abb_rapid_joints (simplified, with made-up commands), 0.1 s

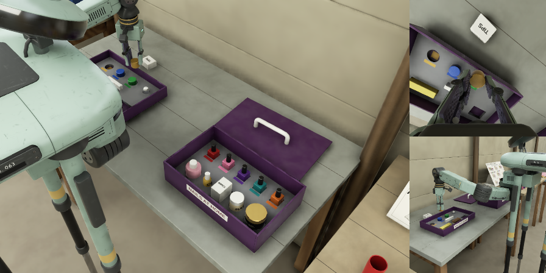R joints -97 102 77 99 75 100 138, 572 357 101, 0 -1 -100, 61 -79 1, 30. Torso joints 573. Base. Camera -52 -684 914, 48 51 -71, 74 -68 1
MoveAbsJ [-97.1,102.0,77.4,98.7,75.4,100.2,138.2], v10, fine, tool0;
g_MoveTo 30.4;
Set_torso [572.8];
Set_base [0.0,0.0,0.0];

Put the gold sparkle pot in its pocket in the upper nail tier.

MoveAbsJ [-99.3,101.8,78.7,93.5,77.3,100.3,138.2], v300, fine, tool0;
g_MoveTo 25.7;
Set_base [-0.1,0.0,0.0];
